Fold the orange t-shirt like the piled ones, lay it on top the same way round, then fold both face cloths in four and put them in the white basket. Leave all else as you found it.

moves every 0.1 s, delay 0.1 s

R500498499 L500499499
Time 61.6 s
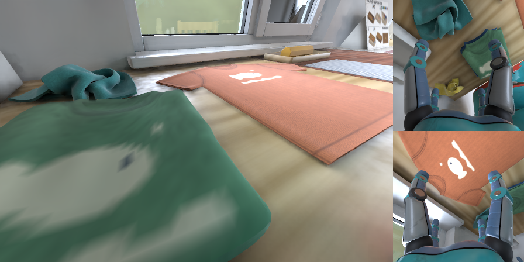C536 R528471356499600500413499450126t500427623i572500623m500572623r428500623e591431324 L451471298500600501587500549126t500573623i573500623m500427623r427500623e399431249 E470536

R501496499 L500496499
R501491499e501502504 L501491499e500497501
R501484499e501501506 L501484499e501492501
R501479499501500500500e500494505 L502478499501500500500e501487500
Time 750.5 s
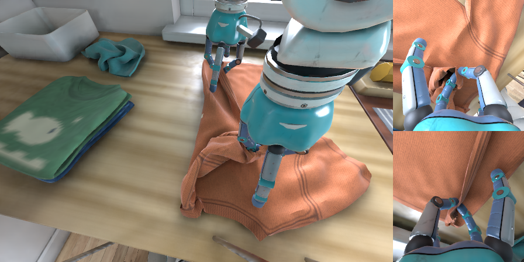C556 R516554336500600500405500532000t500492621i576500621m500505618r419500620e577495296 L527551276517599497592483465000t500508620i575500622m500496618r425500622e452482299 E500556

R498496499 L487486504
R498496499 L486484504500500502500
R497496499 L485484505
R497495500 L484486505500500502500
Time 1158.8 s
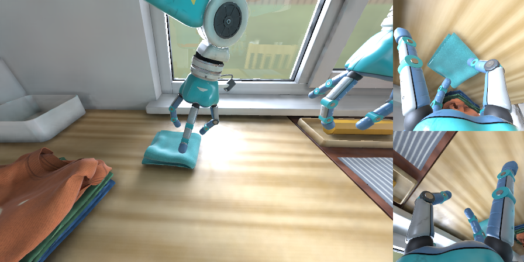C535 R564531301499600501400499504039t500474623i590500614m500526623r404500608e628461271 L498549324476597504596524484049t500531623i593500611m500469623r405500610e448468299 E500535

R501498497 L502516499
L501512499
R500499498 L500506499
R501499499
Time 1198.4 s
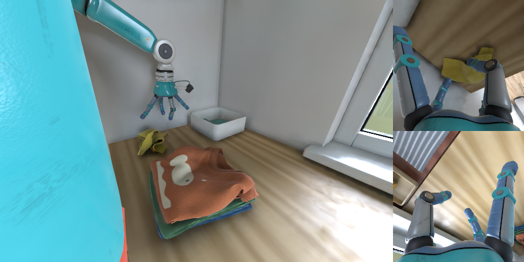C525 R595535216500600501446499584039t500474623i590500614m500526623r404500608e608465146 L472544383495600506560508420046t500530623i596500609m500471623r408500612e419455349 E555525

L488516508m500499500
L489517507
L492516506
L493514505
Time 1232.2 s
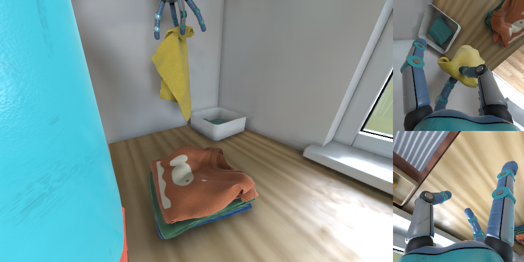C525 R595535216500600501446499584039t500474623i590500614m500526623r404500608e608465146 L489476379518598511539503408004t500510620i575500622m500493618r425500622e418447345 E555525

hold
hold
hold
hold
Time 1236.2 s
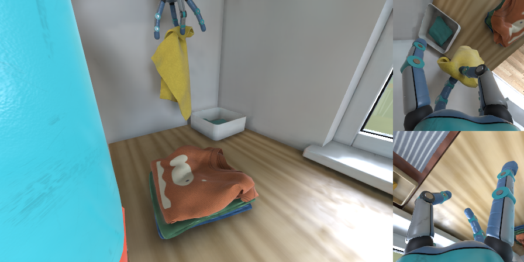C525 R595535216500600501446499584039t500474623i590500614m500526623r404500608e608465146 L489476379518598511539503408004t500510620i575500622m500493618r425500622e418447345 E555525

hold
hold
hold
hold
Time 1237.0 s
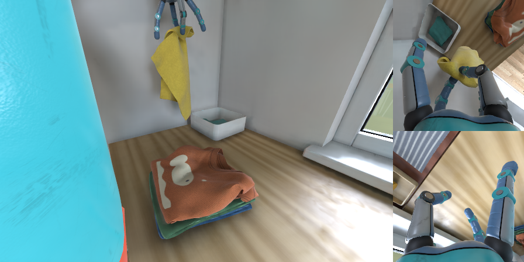C525 R595535216500600501446499584039t500474623i590500614m500526623r404500608e608465146 L489476379518598511539503408004t500510620i575500622m500493618r425500622e418447345 E555525

R501498501502497501500 L508497498500496499500
R502498501502495501500 L513495497499493499500
R502499501503493501500 L516494496499491499500
R502499502504492501500 L519493495499489498500e515496506
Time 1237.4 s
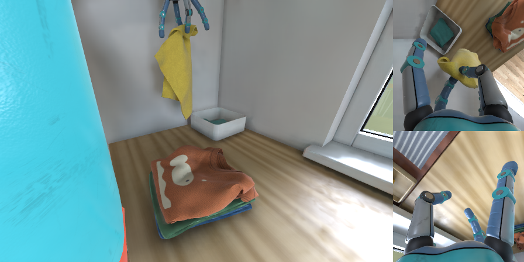C525 R596535216499600503441497580039t500474623i590500614m500526623r404500608e607465145 L494475379518598511546501411004t500510620i575500622m500493618r425500622e420447347 E555525

R503498503504491501500 L521492493498487498500
R503497504504491502500 L523492492498487498500
R503498504504491502500 L523494492498487498500
R503498504504490502500 L523494491498487497500
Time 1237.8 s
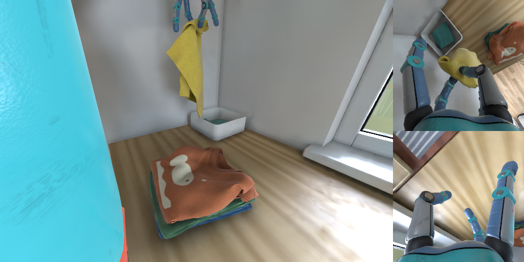C525 R597535218496600509431491572039t500474623i590500614m500526623r404500608e607466143 L503472376519598512562498422004t500510620i575500622m500493618r425500622e427446349 E555525

R502498503504490502500 L522494489499487497500
R502498504505491501500 L521495488499486497500
R503498505505491501500 L520496487498486498500
R503497505505490502500 L520497486498487498500
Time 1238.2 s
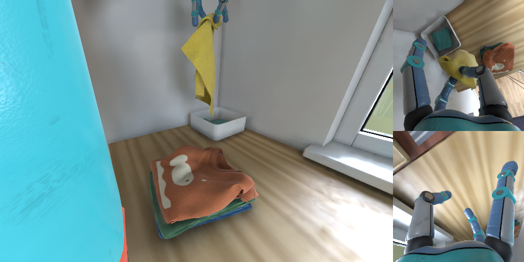C525 R599535220492599515421485560039t500474623i590500614m500526623r404500608e607466142 L513471371520597513577493436004t500510620i575500622m500493618r425500622e435445352 E555525

R502497504505490502500 L519498485498487498500
R502498504507490501500 L519498483498487498500
R502498505508490500500t500499500m500501500 L519498482498488498500
R503497506509491500500 L520499481497488499500e518493500
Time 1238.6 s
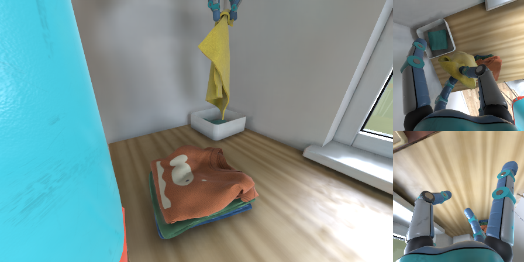C525 R600534222487597522414478546039t500474623i590500614m500526623r404500608e606467140 L522470364520597514587489452004t500510620i575500622m500493618r425500622e442444353 E555525

R503497506509491501500 L520500480497488499500e520494500
R503497506509490501500 L520499479497488499500e520496500
R502497507509490500500 L520499479497488499500
R502497507510490500500 L521499478498488498500
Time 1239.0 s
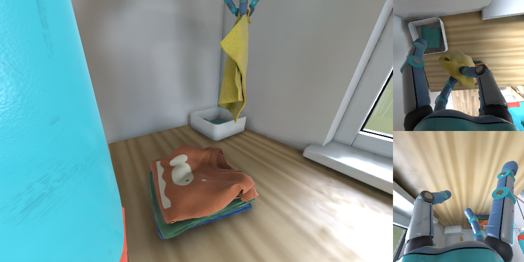C525 R601533225483593532408473529041t500473623i590500614m500527623r404500608e605469137 L530471356519597513594486469004t500510620i575500622m500493618r425500622e451442353 E555525

R502497507510491501500 L521499477498488499500
R502497507509491501500 L520499476498488499500
R502497508509490500500 L520499476497488499500
R501497508509490500500 L519500477497488499500
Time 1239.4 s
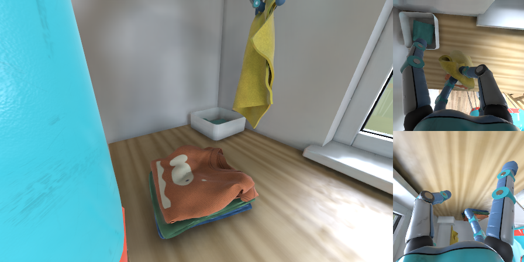C525 R602532229477588542405469512041t500473623i590500614m500527623r404500608e605471136 L540471346518598513598484487004t500510620i575500622m500493618r425500622e461440352 E555525

R501498508509490501500 L518500476497488499500t500488493
R501498508509491501500 L518500475498488498500
R501498508509491500500m500501500e501506503 L517500475498488498500
R500498508510491499500 L516500475497488500500m500516490
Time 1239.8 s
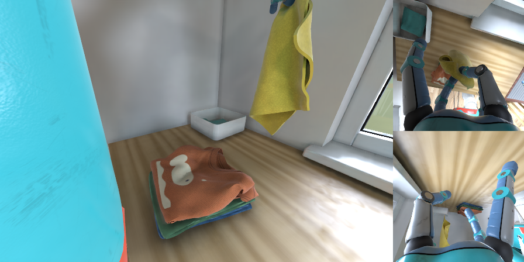C525 R603532233470582549405469493041t500473623i590500614m500527623r404500608e605475136 L548471335517598512598482506004t500510621i575500622m500493618r425500622e471438350 E555525

R500499508511492499500 L515500475497488501500
R501500507511493499500 L515500475497488502500
R501499507511494498500 L514500475497488502500t500487492
R500498509511494498500 L513501474497488502500e523493486
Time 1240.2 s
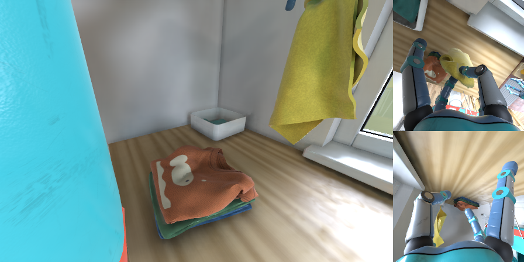C525 R603532236465574558406473477042t500473623i590500614m500528623r404500608e605479137 L555472324513599510596485524003t500510621i575500622m500493619r425500622e481437346 E555525

R499499509511493498500t500499500 L512502474497488502500
R499500509511493498500 L512502474497488502500
R499499509511494498500 L512503473497488503500
R499499509511494498500 L511503473497489503500
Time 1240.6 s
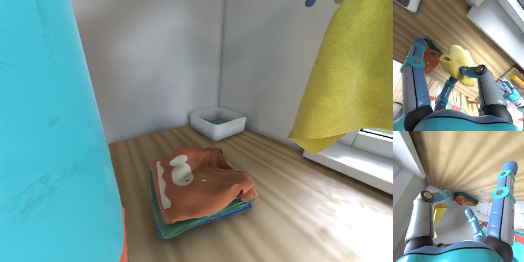C525 R603532241461565565409481464042t500472623i590500614m500528623r404500608e605485137 L560474313508599508590490542003t500510621i575500622m500493619r425500622e490435340 E555525

R499499509511494497500 L510504472497488502500
R498499510511494498500 L509504472497488502500
R498499510511494498500 L509504472496488502500
R499499508510494498500 L508503475497490502500
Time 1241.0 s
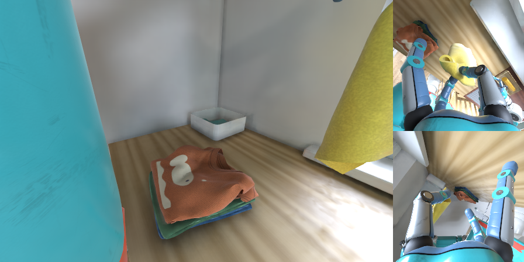C525 R603532245456555571412491453042t500472623i590500614m500528623r404500608e604491138 L564476301503600504582496557003t500509621i575500622m500493619r425500622e499434333 E555525

R499499507509495498500 L506502478498491502500
R498499506507496499500 L504502483498493501500
R498499504505497499500 L502501488498495501500
L500500493
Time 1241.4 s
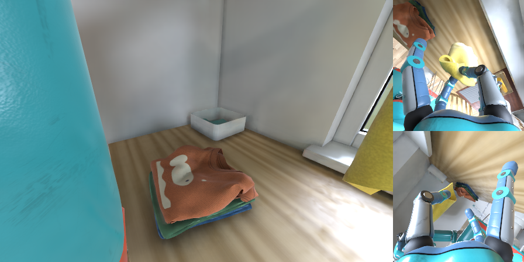C525 R602532248452548574416499446042t500472623i590500614m500528623r404500608e603498141 L567478292500600500574500567003t500509621i575500622m500493619r425500622e505434328 E555525

hold
hold
hold
hold
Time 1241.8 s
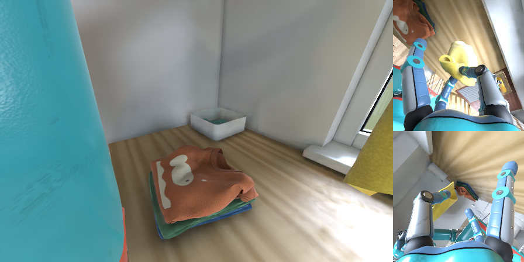C525 R602532249452547574416500446042t500472623i590500614m500528623r404500608e603499141 L567478291499600500573501568003t500509621i575500622m500493619r425500622e506435327 E555525

hold
hold
hold
E486501
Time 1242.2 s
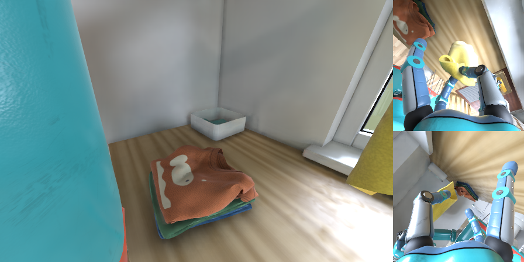C525 R602532249452547574416500446042t500472623i590500614m500528623r404500608e603499141 L567478291499600500573501568003t500509621i575500622m500493619r425500622e506435327 E555525

E459503
E424504
E393506
E372507
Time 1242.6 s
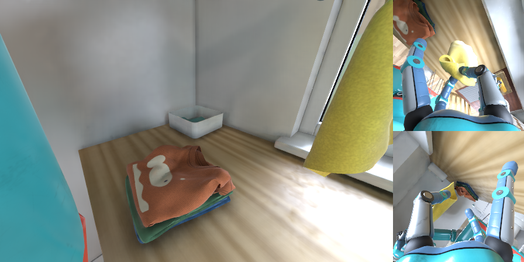C526 R596531269438547563428500430042t500472623i590500614m500528623r404500608e618499164 L553478304499600500558501581003t500509621i575500622m500493619r425500622e486434327 E543526

E365508
E372507
E393506
E426504
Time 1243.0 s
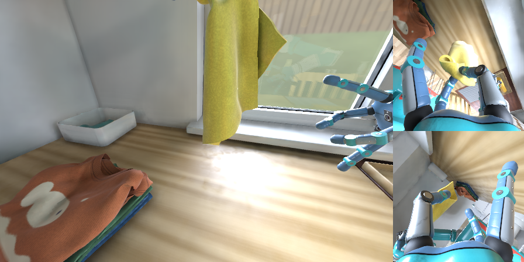C527 R560531314414547520477500403042t500472623i590500614m500528623r404500608e634498237 L505477321500600499506501600003t500509621i575500622m500493619r425500622e435434304 E511527

hold
hold
hold
hold
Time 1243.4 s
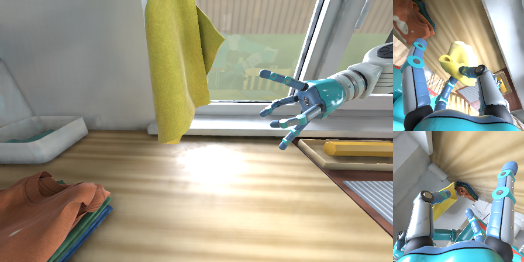C528 R542530324412547504496500400042t500472623i590500614m500528623r404500608e630498263 L487477320500600499487501599003t500509621i575500622m500493619r425500622e422433291 E500528

hold
hold
hold
hold
hold
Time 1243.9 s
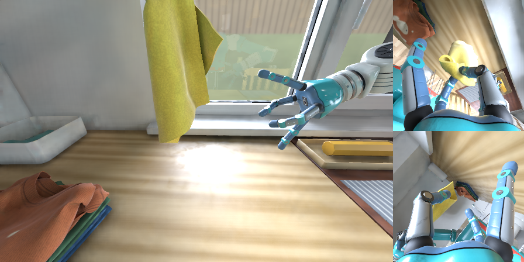C528 R542530324412547503496500400042t500472623i590500614m500528623r404500608e630498263 L486477320500600499486501599003t500509621i575500622m500493619r425500622e422433290 E500528

hold
hold
hold
hold
hold
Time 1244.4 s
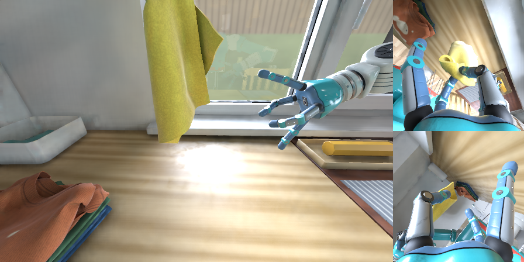C528 R542530324412547503496500400042t500472623i590500614m500528623r404500608e630498263 L486477320500600499486501599003t500509621i575500622m500493619r425500622e422433290 E500528

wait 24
E500490
E500469
E500446
E500436
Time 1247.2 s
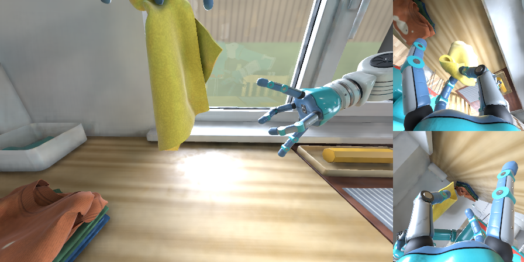C524 R542532324412547503496500400042t500472623i590500614m500528623r404500608e630499263 L486478320500600499486501599003t500509621i575500622m500493619r425500622e422435290 E500524

E500449
hold
hold
hold
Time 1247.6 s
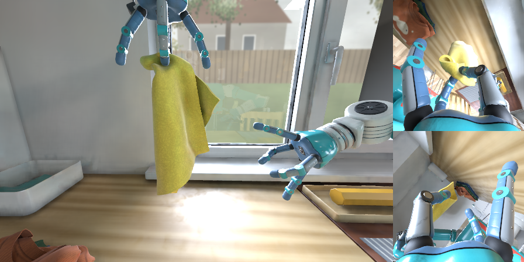C512 R542537324412547503496500400042t500472623i590500614m500528623r404500608e630504263 L487483320500600499487501599003t500509621i575500622m500493619r425500622e422439290 E500512

hold
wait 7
R498495498501500501500
R495491497503501502500e501505496
R492486496505501503500
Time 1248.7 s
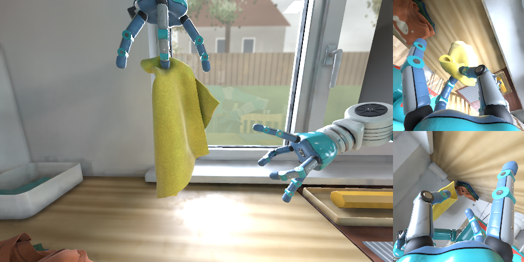C512 R541536324411546504496501400042t500472623i590500614m500528623r404500608e630504263 L487483320500600499487501599003t500509621i575500622m500493619r425500622e422440290 E500512

R490483495506501503500i506500495m500498500
R488479495507502504500t500501500i504500497m500499500
R487477494508503505500t500500501i505500495
R486476493509502505500t500504499i503500497m500494498r501500501
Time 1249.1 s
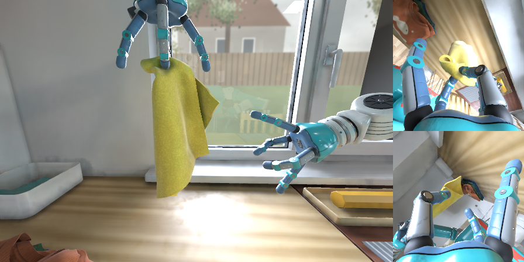C512 R536528322409541511493510401041t500472623i593500611m500527623r404500608e631505261 L487483320500600499487501599003t500509621i575500622m500493619r425500622e422440290 E500512

R486475493509502505500t500501500m500499500r500500501
R485476494508502506500t500501500i502500498
R486476494508502506500i503500497m500501500e501497500
R486476493509502505500t500501500i502500498e501495501
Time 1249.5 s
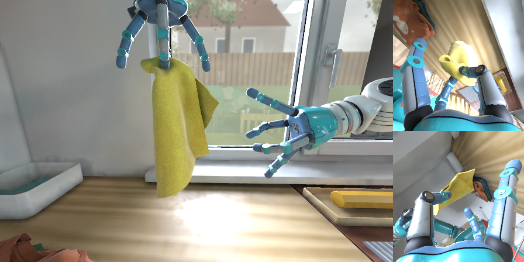C512 R530518320407532518489522403038t500474623i593500612m500525623r404500609e632504260 L487483320500600499487501599003t500509621i575500622m500493619r425500622e422440290 E500512

R486475493509502505500i504500497m500499500r499500499e501494502
R486476494508502505500t500504498i503500497m500494498r499500499
R486477494508503505500t500502500i504500496m500499500
R487479494508502505500t500504499i503500498m500495499
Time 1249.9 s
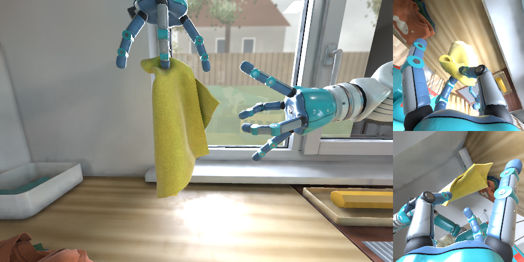C512 R524508318406522525484534407033t500476622i593500612m500523622r405500610e632501261 L487483320500600499487501599003t500509621i575500622m500493619r425500622e422440290 E500512

R489481495507501504500t500499501i504500497m500502501r498500498
R491485496505501503500
R494489497503501503500
R497494497r497500497
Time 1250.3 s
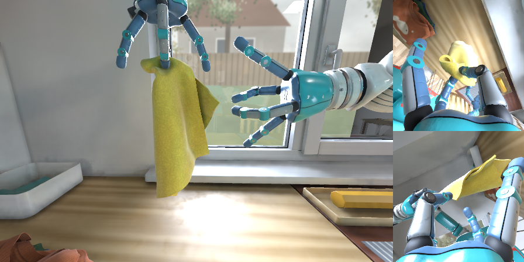C512 R519501317405515529480541411033t500476623i595500609m500523623r406500610e631499263 L487483320500600499487501599003t500509621i575500622m500493619r425500622e422440290 E500512

hold
hold
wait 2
R498499500
R495499501
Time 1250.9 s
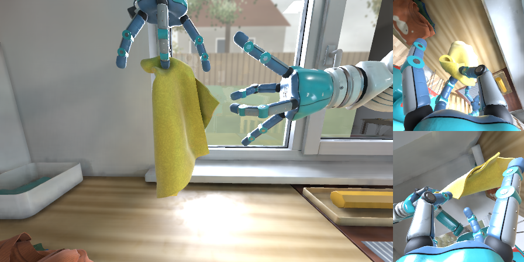C512 R519500316405514529479541411034t500476623i595500610m500524623r406500610e631499263 L487483320500600499487501599003t500509621i575500622m500493619r425500622e422440290 E500512

R492500502501500499500
R491500502e496490509
R489500502
R488501503
